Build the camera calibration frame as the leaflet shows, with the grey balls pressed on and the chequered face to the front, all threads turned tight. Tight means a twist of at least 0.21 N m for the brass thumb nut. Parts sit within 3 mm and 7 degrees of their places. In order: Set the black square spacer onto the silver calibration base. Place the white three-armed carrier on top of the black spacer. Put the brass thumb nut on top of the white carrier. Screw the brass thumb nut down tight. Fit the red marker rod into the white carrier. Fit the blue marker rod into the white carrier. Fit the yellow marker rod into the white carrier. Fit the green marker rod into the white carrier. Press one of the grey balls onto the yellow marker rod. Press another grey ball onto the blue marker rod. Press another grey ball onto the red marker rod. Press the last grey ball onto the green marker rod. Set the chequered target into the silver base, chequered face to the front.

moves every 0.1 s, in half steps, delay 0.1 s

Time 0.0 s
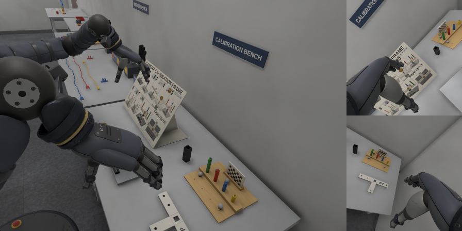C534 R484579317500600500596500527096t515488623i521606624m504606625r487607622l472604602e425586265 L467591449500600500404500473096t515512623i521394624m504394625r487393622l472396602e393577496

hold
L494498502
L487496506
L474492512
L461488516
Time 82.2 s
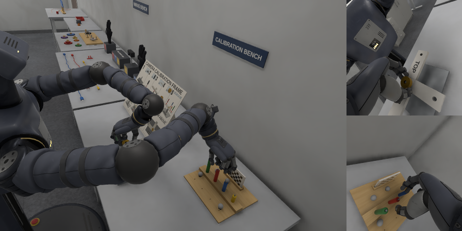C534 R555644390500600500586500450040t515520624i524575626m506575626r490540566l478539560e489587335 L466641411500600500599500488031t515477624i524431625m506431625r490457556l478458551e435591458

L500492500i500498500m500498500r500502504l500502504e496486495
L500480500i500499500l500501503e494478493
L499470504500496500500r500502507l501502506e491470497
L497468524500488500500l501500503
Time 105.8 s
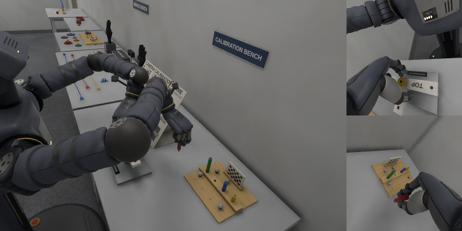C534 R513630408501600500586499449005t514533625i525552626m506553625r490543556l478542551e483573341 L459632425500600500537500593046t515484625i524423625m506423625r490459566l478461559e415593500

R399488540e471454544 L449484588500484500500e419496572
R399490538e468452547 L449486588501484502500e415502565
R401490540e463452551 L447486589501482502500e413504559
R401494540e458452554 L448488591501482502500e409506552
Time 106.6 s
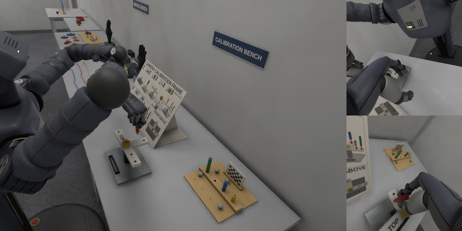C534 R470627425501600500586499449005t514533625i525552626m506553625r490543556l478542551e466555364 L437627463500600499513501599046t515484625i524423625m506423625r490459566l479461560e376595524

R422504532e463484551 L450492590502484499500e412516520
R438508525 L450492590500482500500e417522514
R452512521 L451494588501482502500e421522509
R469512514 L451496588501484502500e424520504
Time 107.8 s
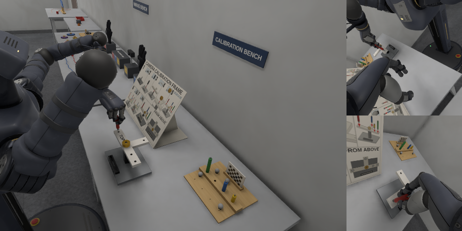C534 R454630432500600500586500449005t514533625i525552626m506553625r490543556l478542551e459553376 L412627507501600499484501599046t515484625i524423625m506423625r490459566l479461560e339606526

L501502502
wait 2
L499500498
Rt505517495i497492497m500497499
hold
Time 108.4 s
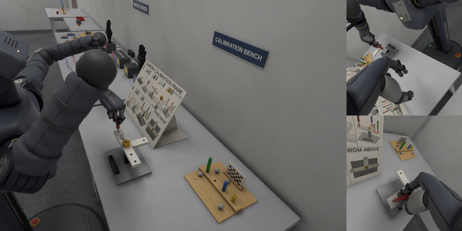C534 R454630432500600500586500449005t514533625i525552626m506553625r490543556l478542551e459553376 L412628507500600500484500599046t515484625i524423625m506423625r490459566l479461560e339606526

R501502498
hold
hold
hold
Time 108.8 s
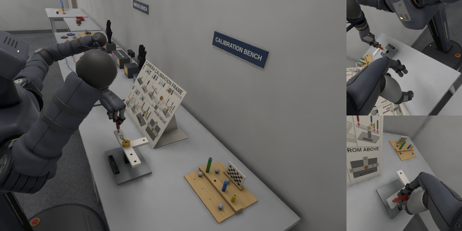C534 R454631432500600500586500449005t514533625i524552626m506553625r490543556l478542551e459553376 L412628507500600500484500599046t515484625i524423625m506423625r490459566l479461560e339606526

R503502497502500506500
R505504496505500509500
R503508497
R501510498501500502500
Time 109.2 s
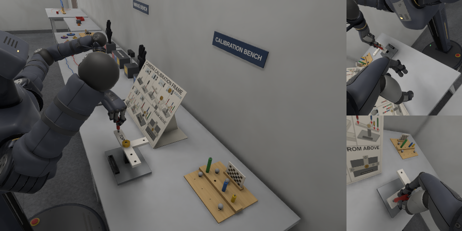C534 R455631431496600502586504449005t514533625i524552626m506553625r490543556l478542551e461554374 L412628507500600500484500599046t515484625i524423625m506423625r490459566l479461560e339606526

R500512500
R498514501
R500514500
R500510500
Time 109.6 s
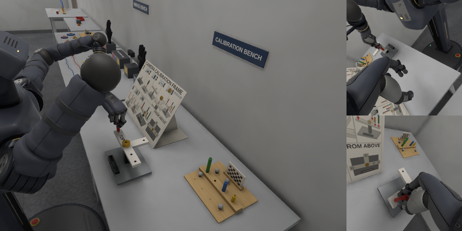C534 R455634431496600502586504449005t514533625i524552626m506553625r490543556l478542551e462555375 L412628507500600500484500599046t515484625i524423625m506423625r490459566l479461560e339606526

R499506498
hold
R500500500
hold
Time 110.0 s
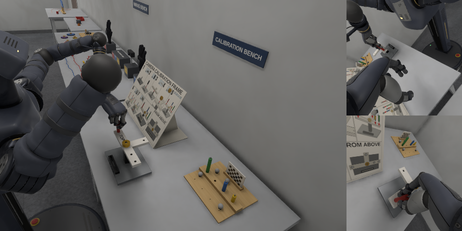C534 R454635431496600502586504449005t514533625i524552626m506553625r490543556l478542551e462555376 L412628507500600500484500599046t515484625i524423625m506423625r490459566l479461560e339606526

Rt504513496i499494498m499497499
R500502500t501504499i500498500m500499500
Rt500499500i500501500m500501500
Rt500498500i499503501m501503500
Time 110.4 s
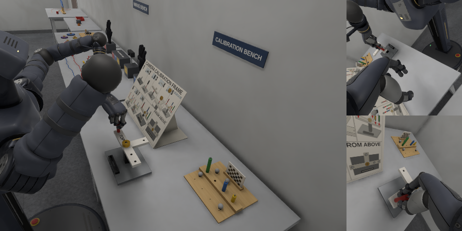C534 R455635431496600502586504449007t514531625i525552626m506553625r490543556l478542551e462555376 L412628507500600500484500599046t515484625i524423625m506423625r490459566l479461560e339606526

Rt500497500i499504501m500504500
Rt501497500i500507501m500505500
R499498498t501491499i500519499m500512500r500498504l501498503
R499496498t501488499i500521499m500516500r500499503l500499503
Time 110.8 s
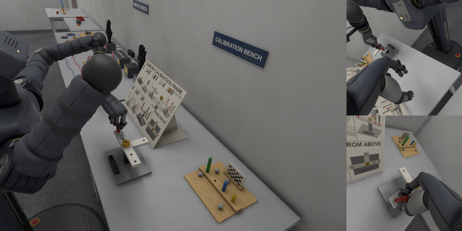C534 R455635431496600502586504449019t514526625i524559628m506561625r490543557l478541552e462555376 L412628507500600500484500599046t515484625i524423625m506423625r490459566l479461560e339606526

R500490500t500493499i500518498r500498506l501498505
R500478500t500498500i500506499r500499504l500499503
R502464499r500500504
R503448497r500500502l500500502
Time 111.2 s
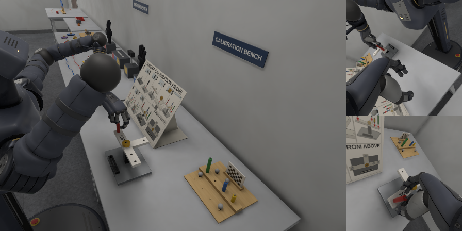C534 R455631431496600502586504449040t515520624i524574626m506573625r490541563l478540556e461554374 L412628507500600500484500599046t515484625i524423625m506423625r490459566l479461560e339606526

R514438492r500500502
R546452478r500500502l501500502
R578476462r500500502
R597496454499500498500l501500501e534512433
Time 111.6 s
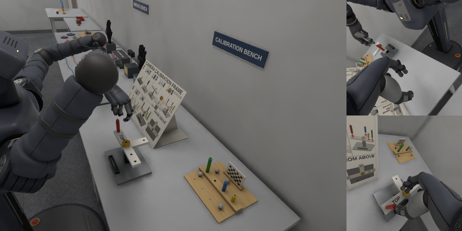C534 R464621427496600502586504449039t515520624i524574626m506573625r490541565l479539559e464553364 L412628507500600500484500599046t515484625i524423625m506423625r490459566l479461560e339606526

R600506451r500499501l500500501e533516436
R598510452e534522438
R596514453e533526442
R597518454499500498500
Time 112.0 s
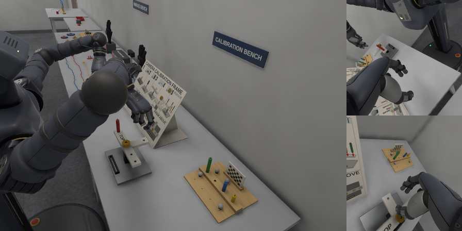C534 R485623417496600501586504449039t515520624i524574626m506573625r490540566l478539559e471557350 L412628507500600500484500599046t515484625i524423625m506423625r490459566l479461560e339606526

R599520454
R596520453499500496500
R596520453
R595522455e518528461
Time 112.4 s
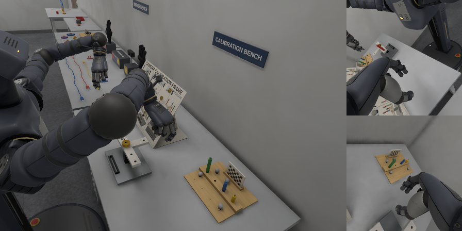C534 R506627406498600501586503449039t515520624i524574626m506573625r490540566l478539559e477564340 L412628507500600500484500599046t515484625i524423625m506423625r490459566l479461560e339606526

R595524455499500498500e515528466
R595526455
R595526455e526550467
R597528454
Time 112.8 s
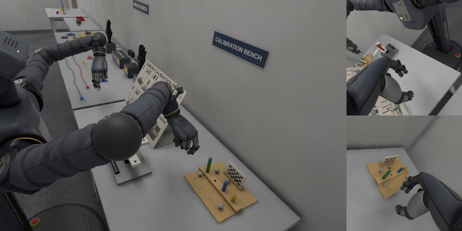C534 R526633397498600501586502449039t515520624i524574626m506573625r490540566l478539559e481572333 L412628507500600500484500599046t515484625i524423625m506423625r490459566l479461560e339606526

R597530454499500498500e522550477
R595530455499500496500e522550481
R591530456
R582530461
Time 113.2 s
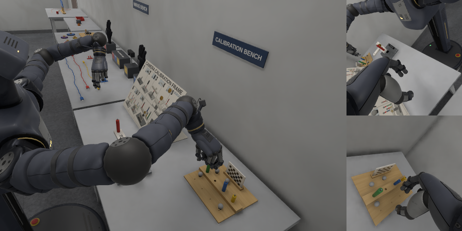C534 R547639386498600500586501449039t515520624i524574626m506573625r490540566l478539559e486583329 L412628507500600500484500599046t515484625i524423625m506423625r490459566l479461560e339606526

R570528469
R555526475
R542524481
R528518490501500496500e506522498
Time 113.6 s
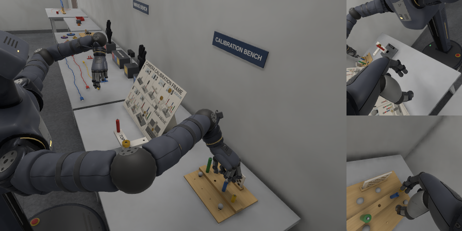C534 R559645380499600500586501449039t515520624i524574626m506573625r490540566l478539559e488588329 L412628507500600500484500599046t515484625i524423625m506423625r490459566l479461560e339606526

R513514496e505520496
R504508499
R502502499500500500500
hold
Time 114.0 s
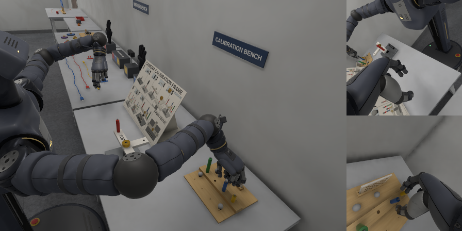C534 R561647379500600500586500449039t515520624i524574626m506573625r490540566l478539559e489591329 L412628507500600500484500599046t515484625i524423625m506423625r490459566l479461560e339606526

hold
R498512501t500504500i500495500m500496500
R498524501t500505500i500494500
R499532498i500494500m500495500
R499532498t500504500i500494500m500495500
